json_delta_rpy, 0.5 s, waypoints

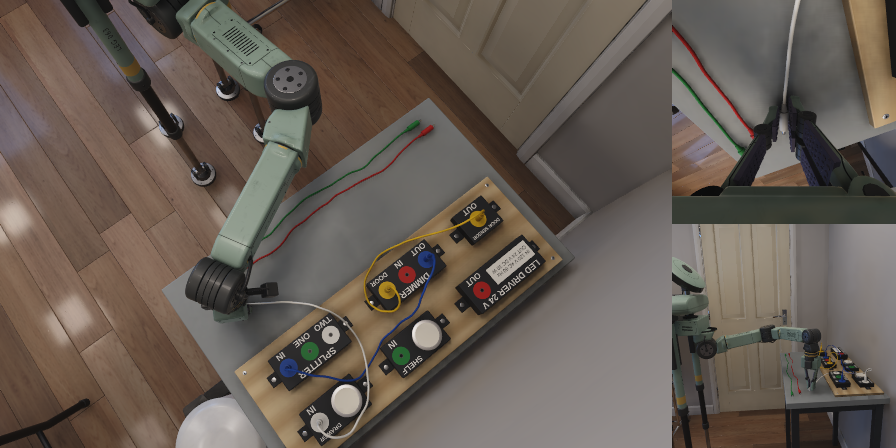R 783 -247 25, -2 -4 -100, 88 -48 0, 11. Base. Camera 983 -157 1011, -21 16 -96, 60 80 0

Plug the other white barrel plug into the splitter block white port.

{"arm": {"position": {"x": 25.7, "y": 30.9, "z": 142.2}, "rotation": {"roll": 20.7, "pitch": -11.2, "yaw": -19.2}, "grip": 0.00}, "base": {"forward": 0.0, "left": -0.1, "turn_left": 0.0}}
